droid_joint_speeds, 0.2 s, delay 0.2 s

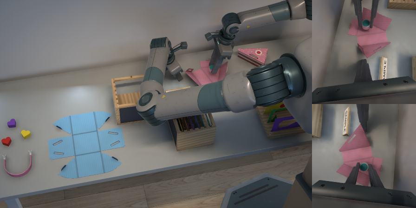R joints 64 9 -93 81 -114 67 0, 590 83 39, 5 19 -98, 96 -27 0, 34. L joints 40 40 -53 85 -108 73 -56, 610 238 22, 2 -37 -93, -100 -6 0, 0. Torso joints 825. Base. Camera -622 918 1658, 55 -26 -79, -41 -91 0

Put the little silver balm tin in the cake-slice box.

[-0.01, 0.00, 0.00, -0.01, 0.00, -0.01, -0.01, 0.81, 0.00, 0.00, 0.00, 0.00, 0.00, 0.00, 0.00, 1.00, 0.000, 0.000, 0.000, 0.00]
